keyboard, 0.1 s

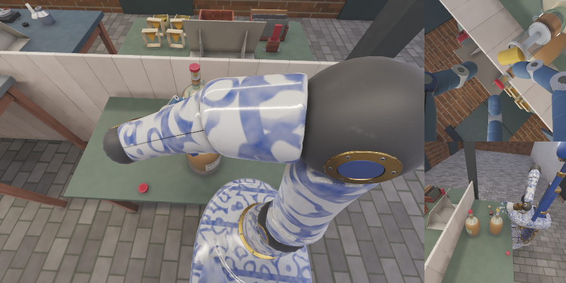R -52 415 341, 42 53 73, -88 43 20, 46, tips 0 -32 147, 27 15 146, -27 15 146. Base. Camera 1519, 0 87 50, 100 0 0

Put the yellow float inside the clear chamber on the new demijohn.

> z2 index 5 3 1
